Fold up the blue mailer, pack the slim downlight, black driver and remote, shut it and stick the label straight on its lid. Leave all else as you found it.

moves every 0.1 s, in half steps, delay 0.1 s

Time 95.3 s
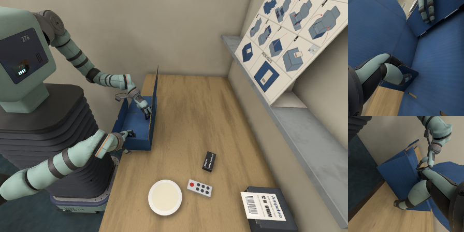C544 R459645350534594507502492600065t513509604i518588605m504585605e383614290 L471646401527596497429522567000t513462602i518453604m503453604e386623461

R500500498t500505500
Rt500504500
R500498498t500504500
Rt500504500
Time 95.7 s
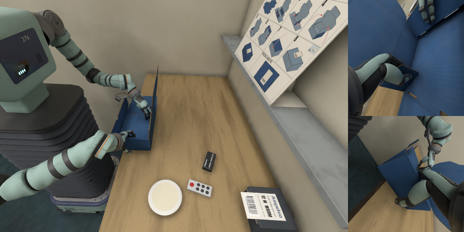C544 R459645349534594507502492600060t513515604i518588604m504585605e383614290 L471646401527596497429522567000t513462602i518453604m503453604e386623461

hold
Rt500503500
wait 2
Rt499502500
hold
R500496500
Rt500501500
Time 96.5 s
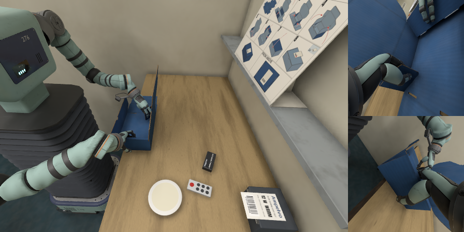C544 R459645349534594507502492600054t513521604i518588604m504586605e383614289 L471646401527596497429522567000t513462602i518453604m503453604e386623461

Rt500501500
hold
Rt500501500
Rt500501500
hold
Rt500497500i500498501 Lt504483492i499520490m501506498
Rt501504499i500493502m500496501
Rt501514496i499486503m500492501
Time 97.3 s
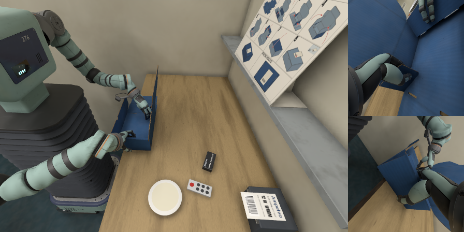C544 R459645349534594507502492600053t513521604i518588605m504586605e383614289 L471646401527596497429522567000t513462602i517453604m503453604e386623461

R500496500t503524491i499480503m500489500
Rt502520492i499483502m500491500
R500496498t502514494i500487500m500492500
Rt501510496i500493498
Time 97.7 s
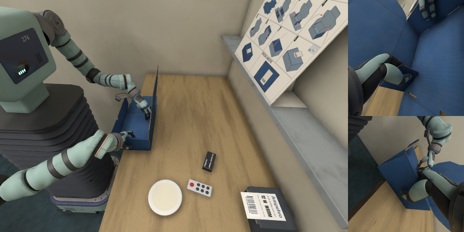C544 R459645349534594507502492600019t514539599i517567609m504574605e383614289 L471646401527596497429522567000t513462602i517453604m503453604e386623461

Rt501515495i500488495m500485498
Rt501521492i500486493m500485497
Ri500489495
Rt502519491i500493497m500496499
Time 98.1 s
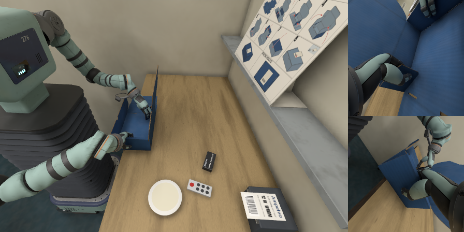C544 R459644348534594507502492600004t514543600i517560605m504561604e383613289 L471646401527596497429522567000t513462602i517453604m503453604e386623461

Rt502519490
Ri500492498
R500496508
R500494508t502519489
Rm500495499
R500494508
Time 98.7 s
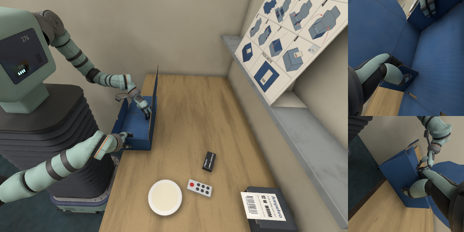C544 R459644348534594507502492600004t514544601i518561605m504562604e383613289 L471646401527596497429522567000t513462602i517453604m503453604e386623461

R500492508
R500490508t502519488
Rm500495498
R500494508
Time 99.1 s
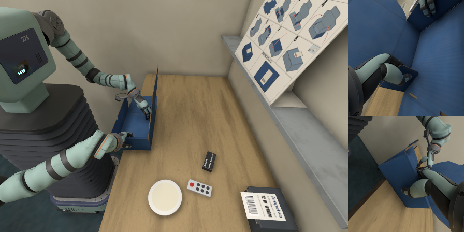C544 R459644348534594507502492600004t514545601i518561605m504562605e383613288 L471646401527596497429522567000t513462602i517453604m503453604e386623461

Rt502520488
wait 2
R500508504t501518489i499493499
R500520502t500515492i500496500m500497499
R500522502t500512493i500497500
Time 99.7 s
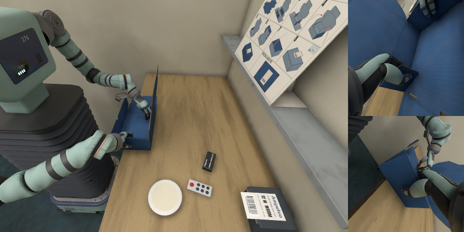C544 R459644348534594507502492600004t514545601i518561605m504562604e383613289 L471646401527596497429522567000t513462602i517453604m503453604e386622461

R500528502t501508496i500495499m500498500
R502532502t502507497i500495499
R502532502t502506497i500497499m500499500
R502530500t501503499i500501500m500501500
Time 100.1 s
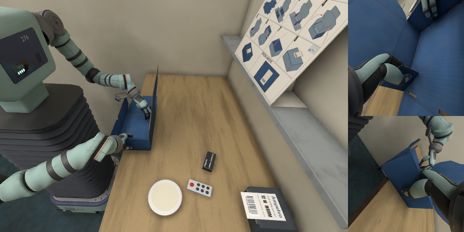C544 R458647348534594507502491600005t512543602i517561605m503562604e382614289 L470646401527596497429522567000t513463602i517454604m503453605e386622461

Rt501501499i500502501
Rt501501499i500503501m500502500
Rt501500499i500503500m500503500
Rt501500499i500503500m500503500
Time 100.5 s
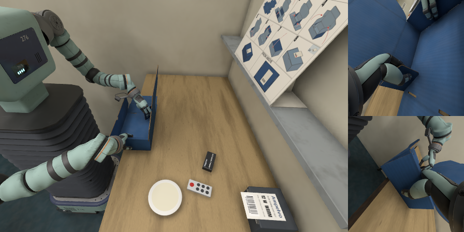C544 R458647348533594509502490599009t511541602i517563605m503563604e382614289 L470646401527596497429522567000t513463602i517454604m503453605e386622461

Rt501493500i500506500m500506500
Rt501480502i500508500m500506501
Rt502475502i500508500m500504501
Rt501482502m500500501
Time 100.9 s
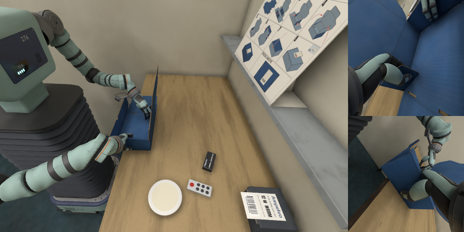C544 R458647348532594509502490599022t512534602i518569605m503569605e383614289 L470646401527596497429522567000t513463602i517454604m503453605e386623461

Rt500492501i500503500m500497500
Rm500496500
Rm500496500
Ri500499500m500496500 Lt506482492m501507497
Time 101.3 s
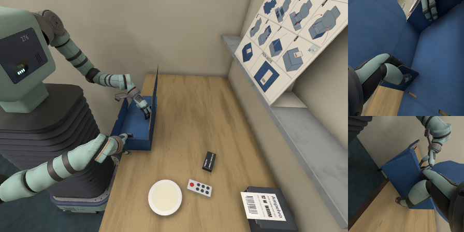C544 R458647348532594509502490599042t512517605i518574605m503567605e383614289 L470646401527596497429522567000t513463602i517454604m503453605e386623461

Ri500498500m500496500
hold
Ri500498500
hold
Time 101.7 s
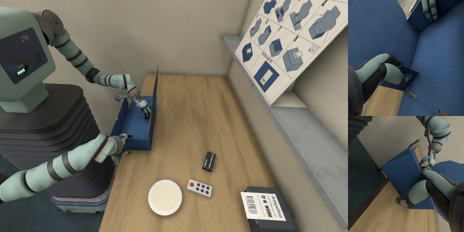C544 R458647348532594509502490599038t512517605i518573605m503562605e383614289 L470646401527596497429522567000t513463602i517453605m504452605e386622461

Ri500498500
hold
hold
Ri501499500
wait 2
R504520500t500503500m500496500
R504516504t500505500i499500500m500495500
R506510506m500495500
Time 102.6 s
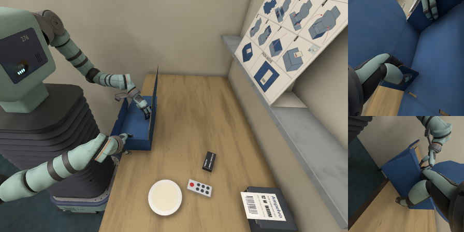C544 R458647349532594509502490599035t512518605i518571605m503561605e383614289 L470646401527596497429522567000t513462602i517453605m504452605e386623461

R506506508496502496500t500504500m500500499
R504506506t500504500m500501500
Rt500504500
Rt500504500
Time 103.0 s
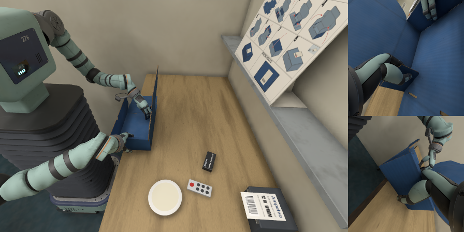C544 R459647349533594508502490600029t513523605i517571605m503559605e383614290 L471646401527596497429522567000t514463602i517453605m504453605e386623461

Rt500504500
Rt500504500
Rt500504500
Rt500504500
